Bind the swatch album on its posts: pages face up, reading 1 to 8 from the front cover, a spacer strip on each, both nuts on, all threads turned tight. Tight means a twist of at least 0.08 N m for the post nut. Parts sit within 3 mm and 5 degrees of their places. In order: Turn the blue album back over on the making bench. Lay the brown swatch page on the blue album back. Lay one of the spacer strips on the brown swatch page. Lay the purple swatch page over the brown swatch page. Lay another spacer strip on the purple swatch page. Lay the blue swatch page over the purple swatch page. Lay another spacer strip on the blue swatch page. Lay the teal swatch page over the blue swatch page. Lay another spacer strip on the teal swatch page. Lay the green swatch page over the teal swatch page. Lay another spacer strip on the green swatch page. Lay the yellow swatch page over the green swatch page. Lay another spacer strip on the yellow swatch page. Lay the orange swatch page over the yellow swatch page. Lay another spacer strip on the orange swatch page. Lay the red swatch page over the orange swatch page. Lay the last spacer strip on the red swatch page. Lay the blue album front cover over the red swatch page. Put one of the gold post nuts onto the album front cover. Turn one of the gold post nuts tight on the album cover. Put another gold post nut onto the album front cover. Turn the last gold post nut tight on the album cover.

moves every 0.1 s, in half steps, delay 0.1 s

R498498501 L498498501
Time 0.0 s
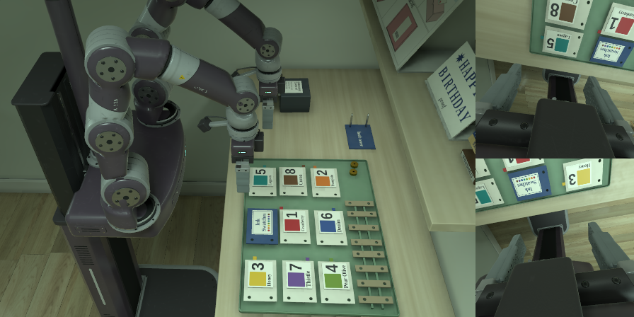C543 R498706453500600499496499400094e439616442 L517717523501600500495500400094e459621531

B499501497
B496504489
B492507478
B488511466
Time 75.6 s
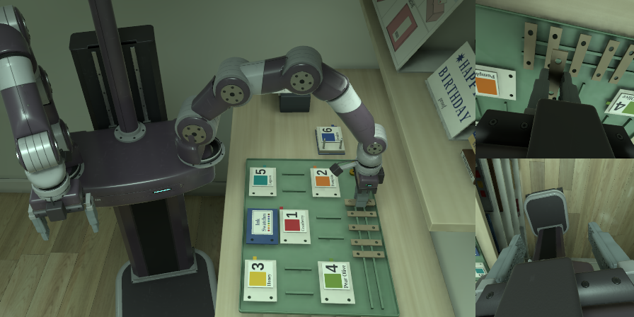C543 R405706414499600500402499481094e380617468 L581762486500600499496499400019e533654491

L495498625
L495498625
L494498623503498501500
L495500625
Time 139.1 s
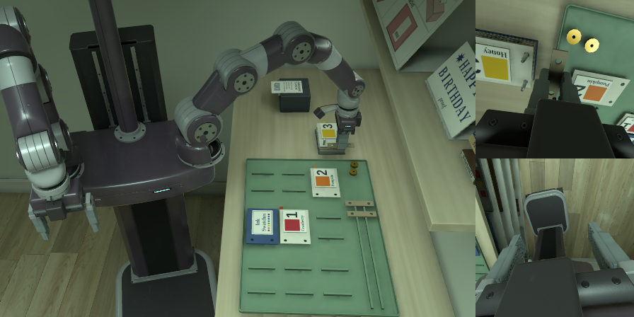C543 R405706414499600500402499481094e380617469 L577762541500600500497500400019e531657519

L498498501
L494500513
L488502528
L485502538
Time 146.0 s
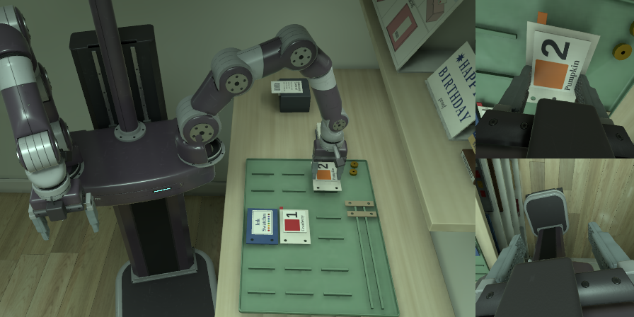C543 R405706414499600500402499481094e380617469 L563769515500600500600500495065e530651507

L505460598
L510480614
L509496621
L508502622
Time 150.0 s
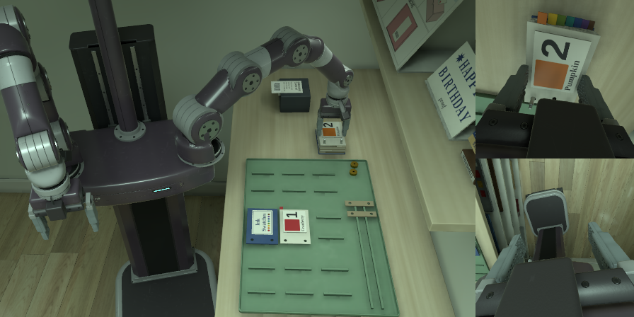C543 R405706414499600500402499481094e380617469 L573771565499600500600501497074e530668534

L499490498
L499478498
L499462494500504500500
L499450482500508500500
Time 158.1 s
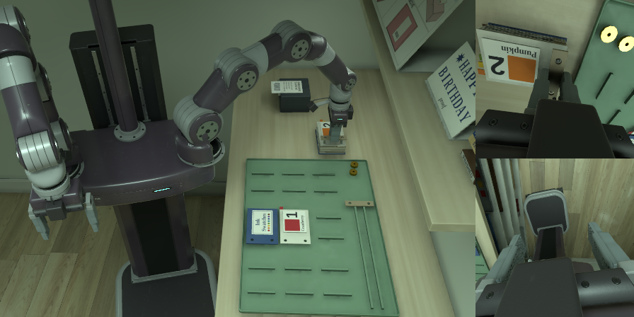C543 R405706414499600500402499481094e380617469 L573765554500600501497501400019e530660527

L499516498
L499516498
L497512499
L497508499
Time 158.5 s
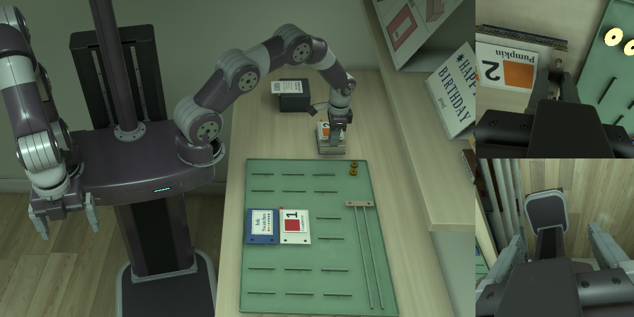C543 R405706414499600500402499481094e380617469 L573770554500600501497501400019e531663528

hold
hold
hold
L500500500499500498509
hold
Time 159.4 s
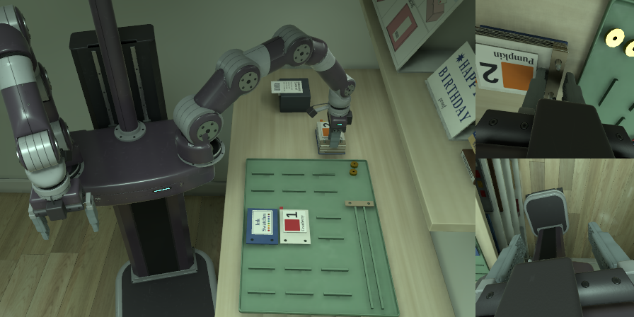C543 R405706414499600500402499481094e380617469 L573770554500600501497501400028e531663528

L495466496500498500500
L493454488500494500500
L484458468500484500500
L471476441500470500500
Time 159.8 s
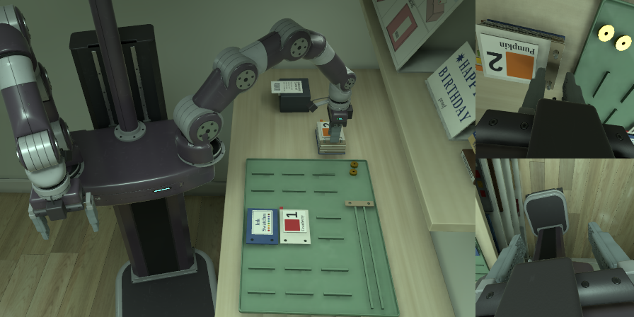C543 R405706414499600500402499481094e380617469 L572762550500600501503501400028e528656525

L460492414500456500500
L452498396500446500500
L445498387498440501500
L445498387498440501500
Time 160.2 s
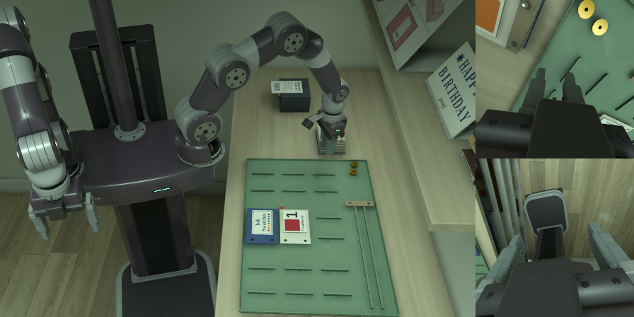C543 R405706414499600500402499481094e380617469 L564761532501600501535501406028e525649516

L444498385498438501500
Re500502500 L445498387498438501500e491472436
L445502387498440501500
L447506387498440501500
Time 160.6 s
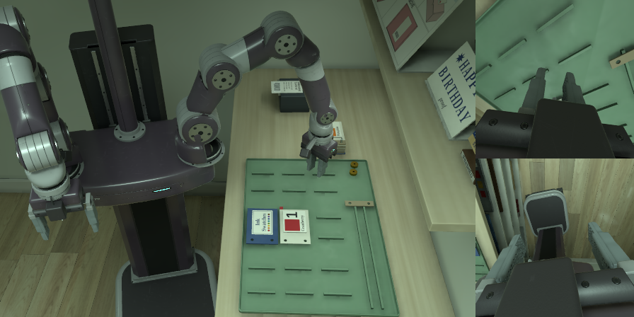C543 R405706414499600500402499481094e380617469 L551761504500600501577500436028e521641499

L445510384498438501500
L445518387498440501500
L450522397497444499500
L456524410497452499500
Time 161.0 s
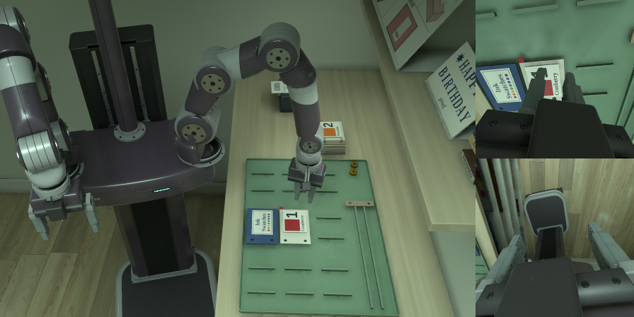C543 R405706414499600500402499481094e380617469 L540765480500600501597500477028e519641483

L467520434498464501500
L480512461498478501500
L492506482
hold
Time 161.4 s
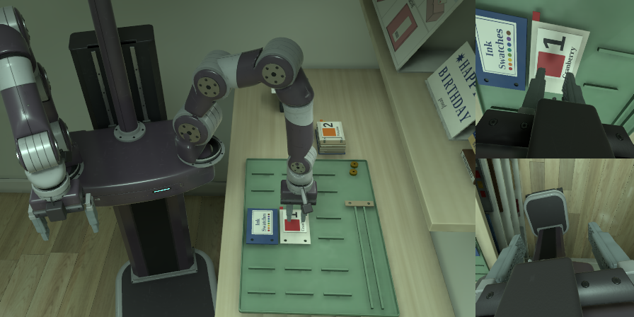C543 R405706414499600500402499481094e380617469 L536768469500600500600500495028e519643475

L497500499500500500500
hold
hold
hold
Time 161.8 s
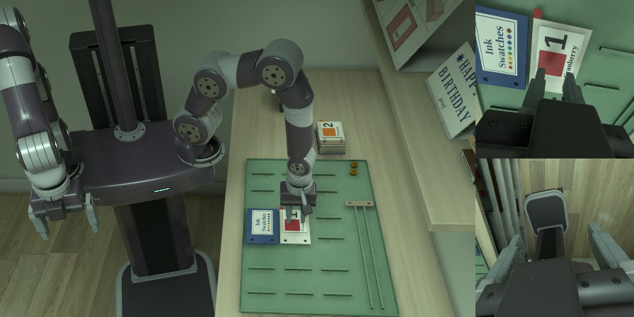C543 R405706414499600500402499481094e380617469 L535769469500600500600500495028e519644474

L498506501500500500540
L500516500500500500540
L500522500500500500531
L499524498
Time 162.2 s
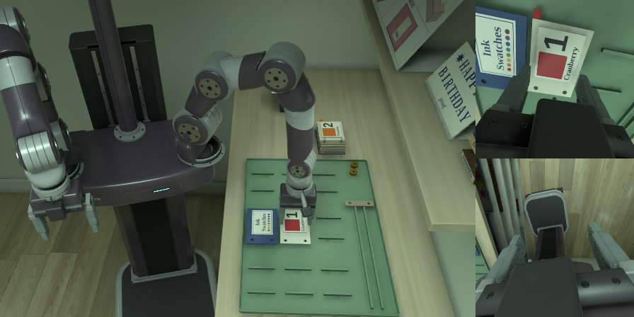C543 R405706414499600500402499481094e380617469 L536771469500600500600500495069e520645474

L497522499
L498520501
L498514501499500498500
L498508501
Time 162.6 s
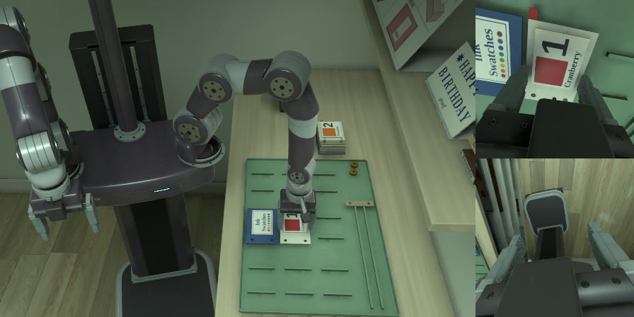C543 R405706414499600500402499481094e380617469 L536776469500600500600500495074e524650473

hold
hold
hold
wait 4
L498498501500500500489
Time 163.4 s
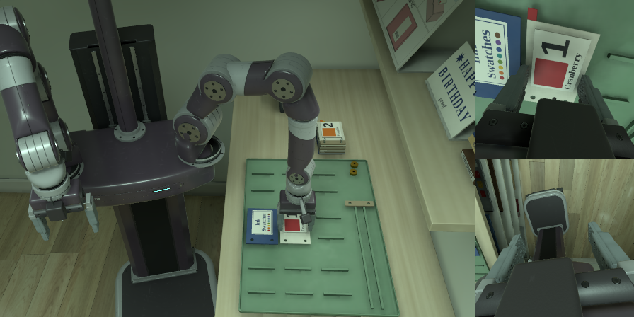C543 R405706414499600500402499481094e380617469 L536777469500600500600500495074e524651473

hold
hold
hold
L498492501500500500497
L498480501
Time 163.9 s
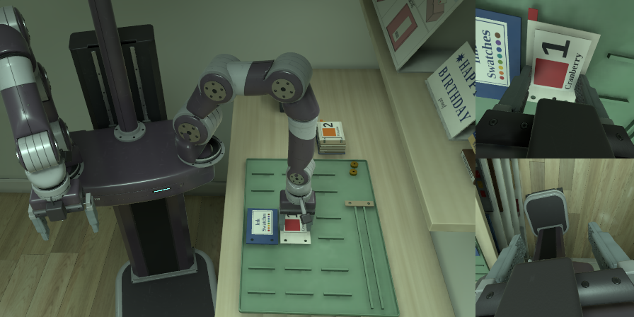C543 R405706414499600500402499481094e380617469 L536777469500600500600500495065e524651473

L500458509
L507430524
L514422549
L524436583
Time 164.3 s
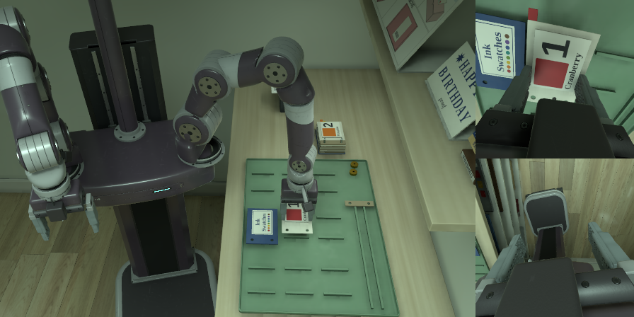C543 R405706414499600500402499481094e380617469 L537764475501600500600499495065e517640480

L534462607
L537484617
L541496624
L541500624502498499500
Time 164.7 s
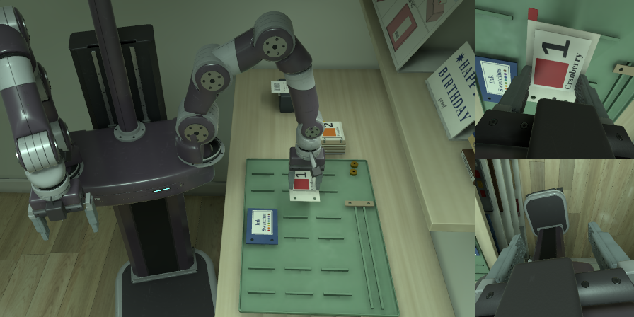C543 R405706414499600500402499481094e380617469 L545759500500600499600500495065e518638497

L539500625
L539500625
L539498625
L540498627
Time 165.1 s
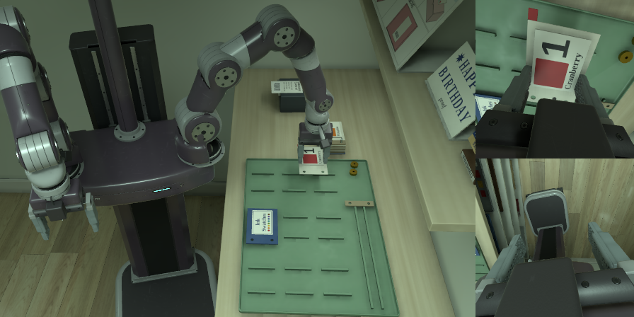C543 R405706414499600500402500481094e380617469 L554759527500600499600500496065e520642513

L539500625
L540500627503498498500
L537500617
L532500601
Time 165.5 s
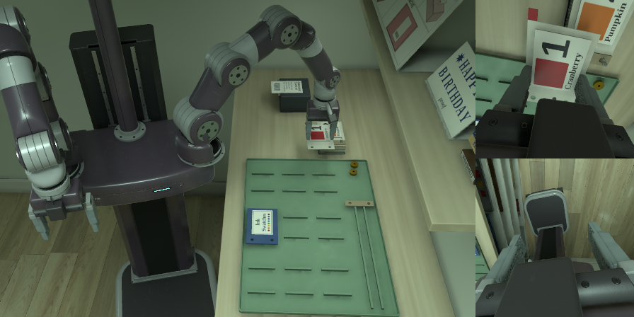C543 R405706414499600500402500481094e380617469 L563759554501600500600499497065e523651528

L524504574
L513512543
L505514520
hold
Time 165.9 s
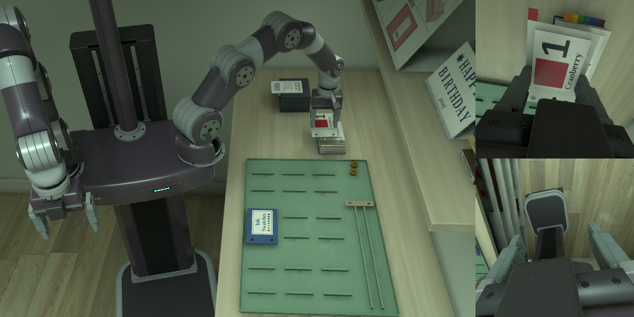C543 R405706414499600500402499481094e380617469 L566761565501600500600499497065e524657533

L500500500
hold
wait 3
L498498497
hold
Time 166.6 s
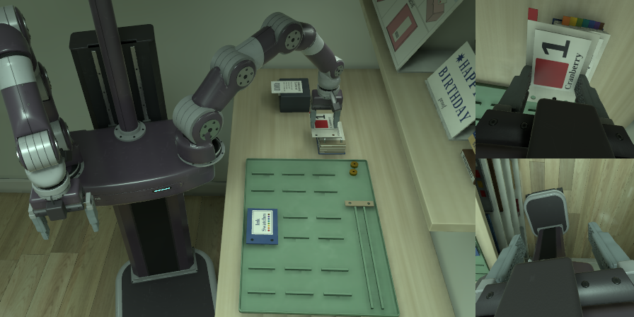C543 R405706414499600500402499481094e380617469 L566762566501600501600499497065e525658534

hold
hold
L515500498
L529502498
L530504497
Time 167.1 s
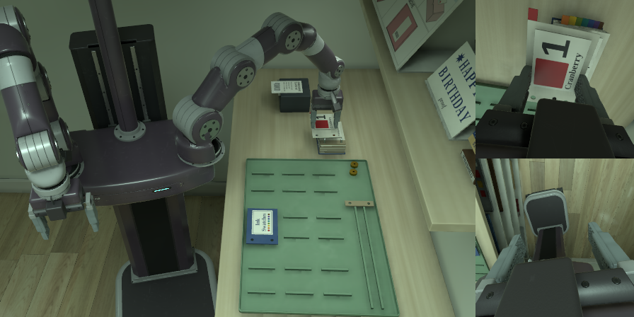C543 R405706414499600500402499481094e380617469 L568762565501600501600499497065e526660533

L526502497501500502500
L515502498
L506502499
L500504500499500498500
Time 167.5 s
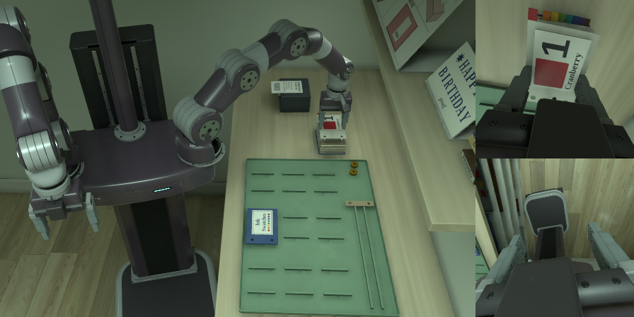C543 R405706414499600500402499481094e380617469 L573763565500600501600500497065e529663533

L499508498
L499514498
L499516498
L497518499
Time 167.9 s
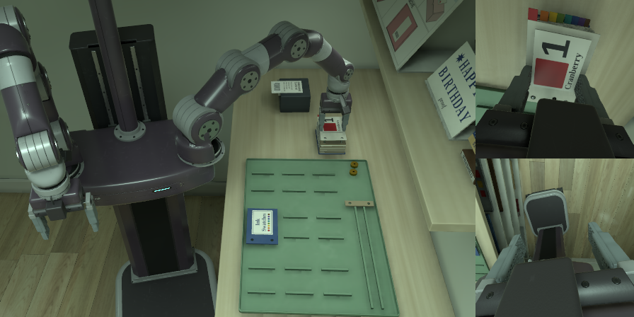C543 R405706414499600500402499481094e380617469 L574765565500600500600500497065e529664533

L497516499
L499508498
hold
hold
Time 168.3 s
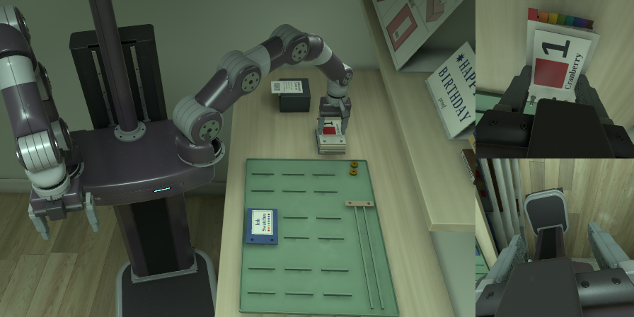C543 R405706414499600500402499481094e380617469 L573769565500600500600500497065e530667534

L499498498500500500509
hold
hold
hold
L497494499
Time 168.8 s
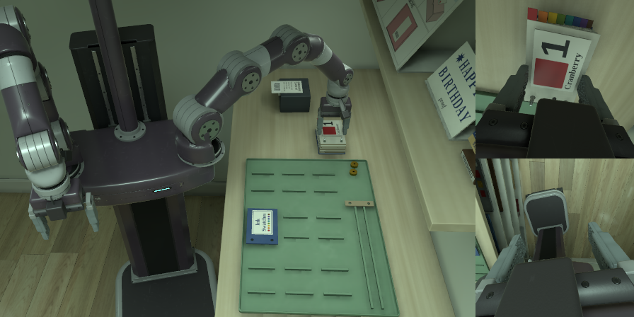C543 R405706414499600500402499481094e380617469 L574769565500600500600500497074e530667534

L497482499
L500470496500502500500
L502462480500512500500
L504462459500524500500
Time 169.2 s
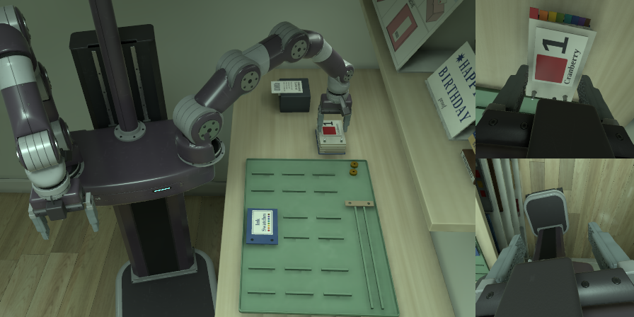C543 R405706414499600500402499481094e380617469 L574764564500600500600500493074e529663532

L508474426500544500500
L514490395500562500500
L517498377500574500500
L518498370498580501500
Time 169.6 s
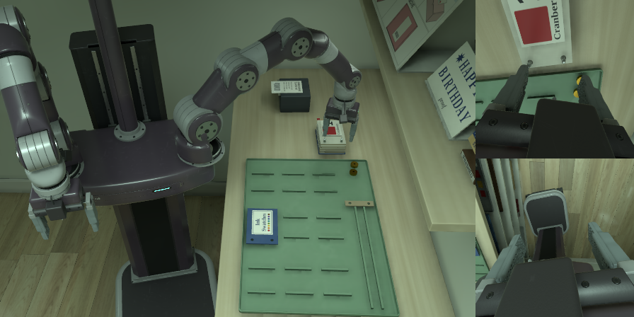C543 R405706414499600500402499481094e380617469 L577761547501600501591500459074e530657524

L517498368498582501500
L517500368498582501500
L519508365498584501500
L518518370498580501500
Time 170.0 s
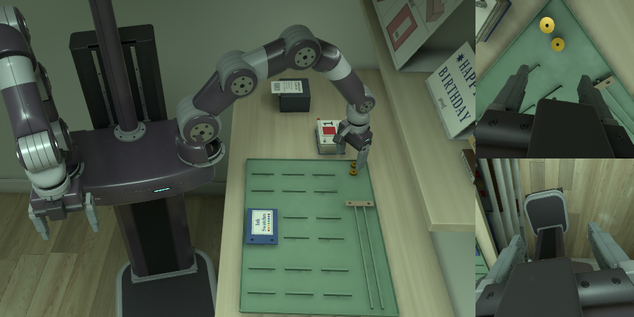C543 R405706414499600500402499481094e380617469 L581761518500600501550501413074e533654508

L518530382497572499500
L514534400497562499500
L508526433497542499500
L503516466497522499500
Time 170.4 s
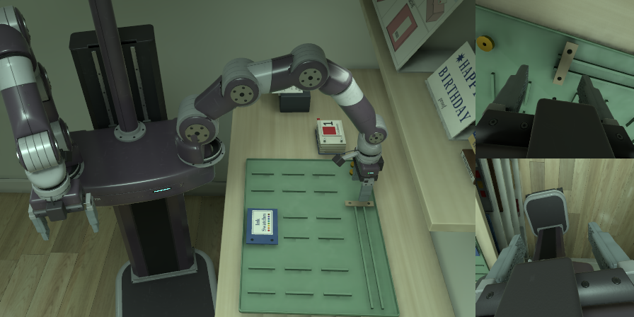C543 R405706414499600500402499481094e380617469 L585767494500600501501501400074e537658494

L500506488
L499500498
L498498501500500500500
hold
hold
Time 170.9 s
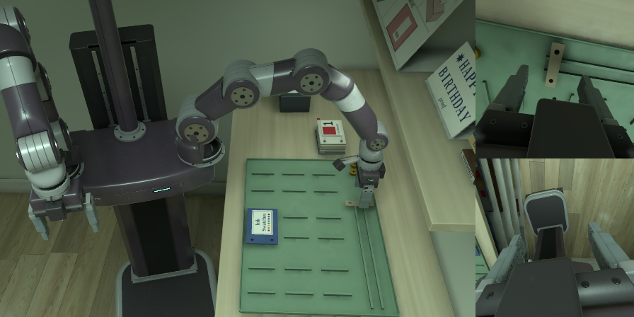C543 R405706414499600500402499481094e380617469 L586769491500600500495500400074e538660491

hold
hold
hold
L497498502
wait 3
L498506501500500500460
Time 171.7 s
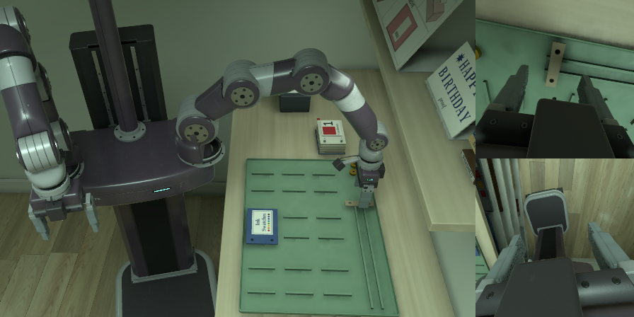C543 R405706414499600500402499481094e380617469 L586769492500600500495500400074e538660491

L498516501500500500460
L498522501500500500460
L498524501500500500487
L498522501
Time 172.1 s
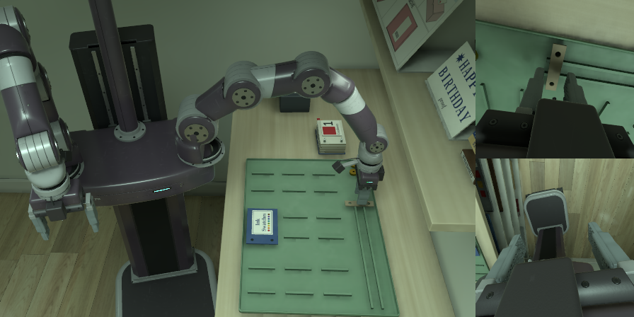C543 R405706414499600500402499481094e380617469 L586773492500600500495500400028e540663491

L497520499
L497514499
L498508501
L498502501
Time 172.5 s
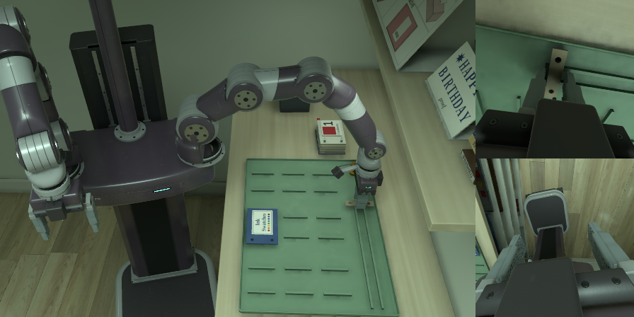C543 R405706414499600500402499481094e380617469 L586777492500600500495500400028e541666491

hold
hold
L498498501500500500489
hold
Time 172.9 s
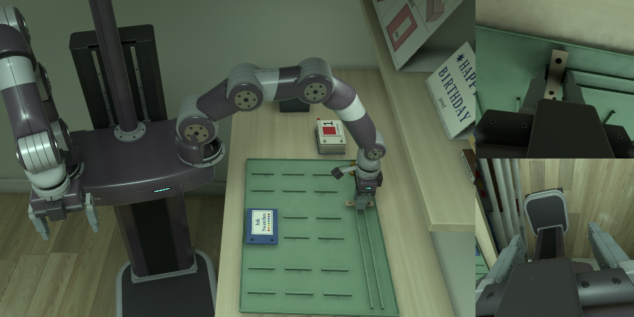C543 R405706414499600500402499481094e380617469 L586777492500600500495500400028e541666491

hold
hold
L499492498
L497480499499500498497
L496458509
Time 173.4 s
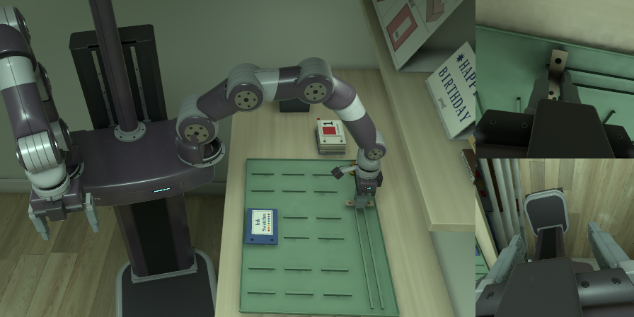C543 R405706414499600500402499481094e380617469 L586777492500600500495500400019e541666491

L493432525
L490430552
L484452585
L480476610501498502500
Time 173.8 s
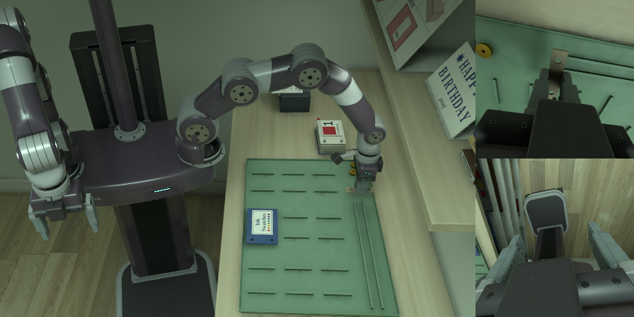C543 R405706414499600500402499481094e380617469 L585765497501600500495500400019e536657495

L478490623
L477498626
L477500628
L476500620
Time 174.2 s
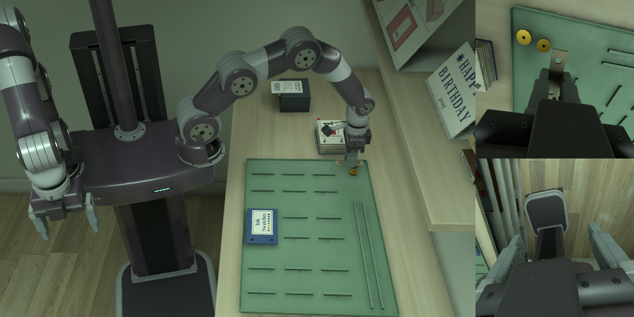C543 R405706414499600500402499481094e380617469 L579762527500600499496499400019e532655514

L479498604503498501500
L486498580
L491500544
L495500519
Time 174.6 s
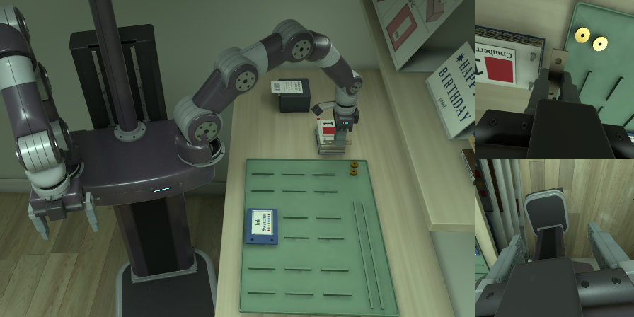C543 R405706414499600500402499481094e380617469 L576762547500600500497500400019e530658524

hold
hold
L499498498
hold
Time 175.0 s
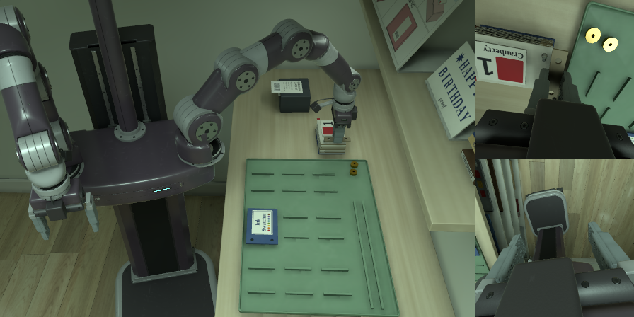C543 R405706414499600500402499481094e380617469 L575762549500600501497501400019e530658524

hold
hold
L499498498
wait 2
L495500507
L489502518
L489502520
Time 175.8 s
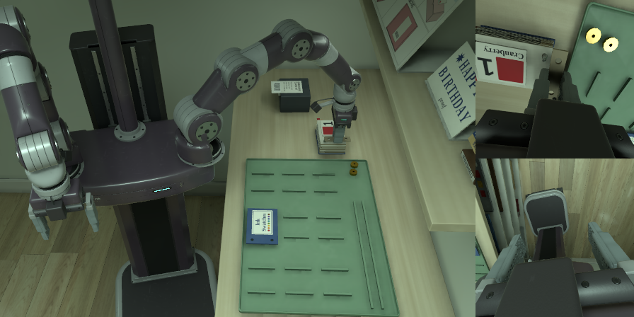C543 R405706414499600500402499481094e380617469 L575763550500600501497501400019e530658525

L490502519
L494504513
L496504505
L497506499
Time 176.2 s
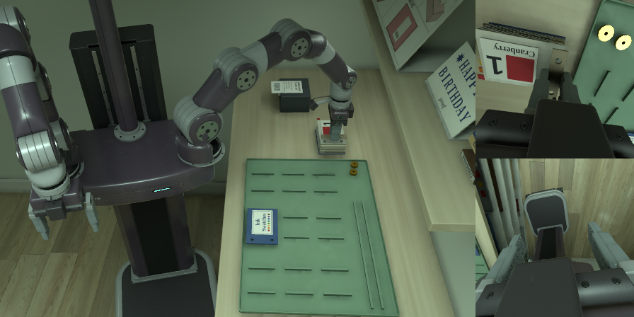C543 R405706414499600500402499481094e380617469 L573764553500600500497500400019e529659527

L499510498
L499514498
L497516499
L498514501
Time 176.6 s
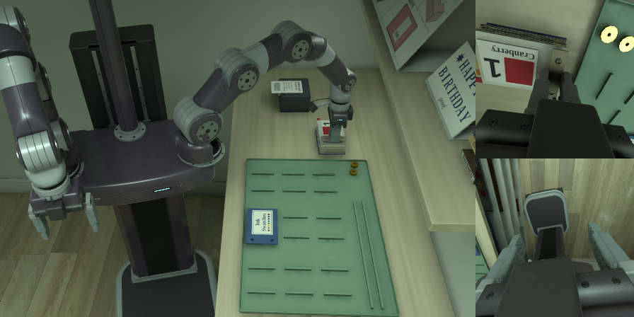C543 R405706414499600500402499481094e380617469 L573767553500600501497501400019e530661527

L499512498
L499506498
hold
hold
